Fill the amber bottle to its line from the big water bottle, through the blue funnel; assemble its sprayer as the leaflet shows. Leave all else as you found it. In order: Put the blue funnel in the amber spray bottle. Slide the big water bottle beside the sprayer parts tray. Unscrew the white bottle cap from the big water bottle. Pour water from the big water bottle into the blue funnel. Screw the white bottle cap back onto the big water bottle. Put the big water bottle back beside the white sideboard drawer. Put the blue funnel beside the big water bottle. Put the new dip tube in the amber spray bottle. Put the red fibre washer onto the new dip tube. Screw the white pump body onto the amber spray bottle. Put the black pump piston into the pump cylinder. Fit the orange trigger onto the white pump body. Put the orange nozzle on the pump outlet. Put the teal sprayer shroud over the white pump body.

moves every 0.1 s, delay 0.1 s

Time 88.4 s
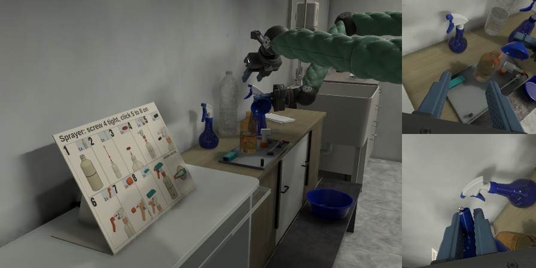C516 R551584667400510500508584553014e677505743 L544550596474564572594500534046e624520448

R452534530538502498500e483537477
R453534530538502497500e481539473
R452536530538501496500e478536467
R452534530537501496500e478536463
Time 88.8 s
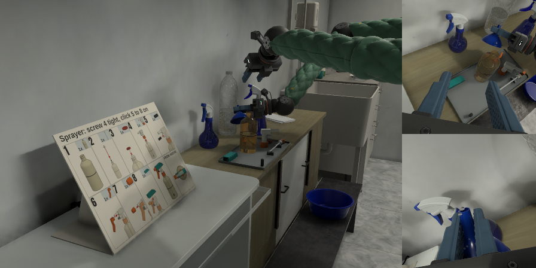C516 R530599680401512508512544589014e670518735 L544550596474564572594500534046e624520449

R457533527535501496500e480539461
R462534524531501496500e481544459
R475530516521501498500e487538464
R490526507510501499500e494537474
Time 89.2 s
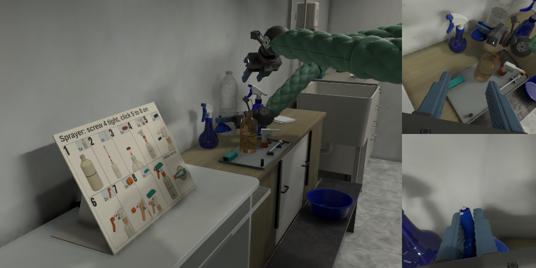C516 R515611689402512514514505599014e665528725 L544550596474564572594500534046e625520448

R500520502e500533483
R502515500e501530486
R502506500e499520488
R501501499
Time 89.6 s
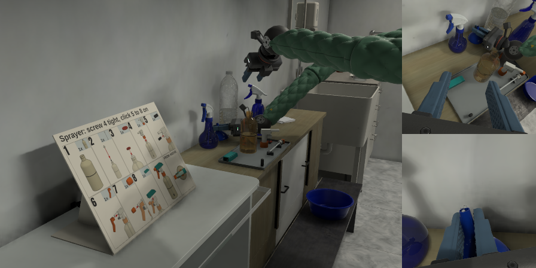C516 R514620690402512515515500599014e665539720 L544550596474564572594500534046e624520448

hold
hold
hold
hold
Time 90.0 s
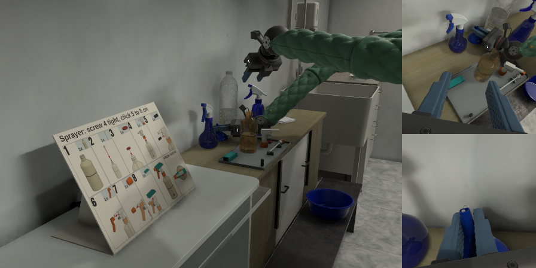C516 R514620690402512515515500599014e665540720 L544550596474564572594500534046e624520449

hold
R502499500
hold
hold
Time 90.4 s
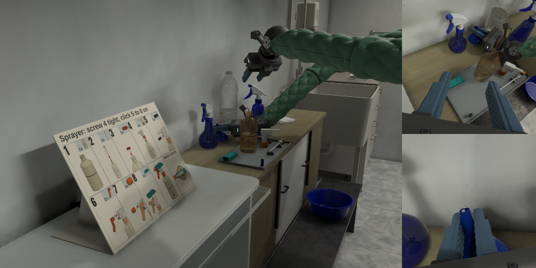C516 R514620690402512515515500599014e665540720 L544550596474564572594500534046e624520449

hold
R502499500500500500526
hold
hold
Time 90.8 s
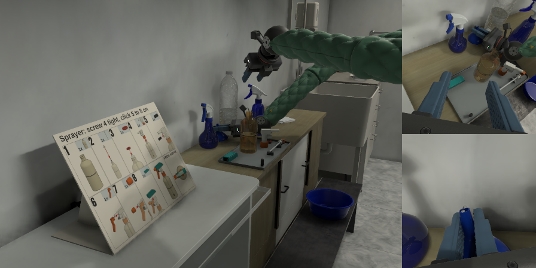C516 R514620690402512515515500599033e666540720 L544550596474564572594500534046e624520449

hold
hold
hold
hold
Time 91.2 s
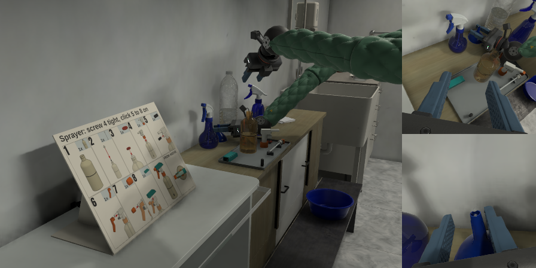C516 R514620690402512515515500599040e666540720 L544550596474564572594500534046e624520449

hold
R501497500
hold
hold
